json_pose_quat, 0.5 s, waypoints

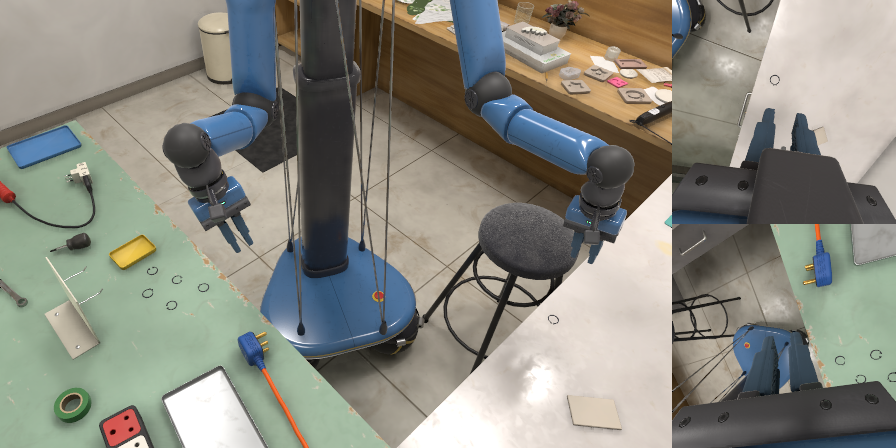R 406 -328 268, 19 27 -94, 26 -94 -22, 16. L 591 340 229, 6 15 -99, 80 58 14, 22. Base. Camera 1107 -368 1018, -66 22 -72, 29 96 2
{"right": {"position": [0.406, -0.328, 0.268], "rotation": [0.125, -0.979, -0.118, -0.112], "gripper": 0.016}, "left": {"position": [0.591, 0.340, 0.229], "rotation": [0.004, -0.450, -0.889, -0.080], "gripper": 0.022}, "base": [0.000, 0.000, 0.000]}

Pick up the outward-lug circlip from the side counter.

{"right": {"position": [0.426, -0.275, 0.291], "rotation": [0.211, -0.946, -0.177, -0.170]}, "left": {"position": [0.602, 0.340, 0.222], "rotation": [0.021, -0.680, -0.722, -0.124]}}
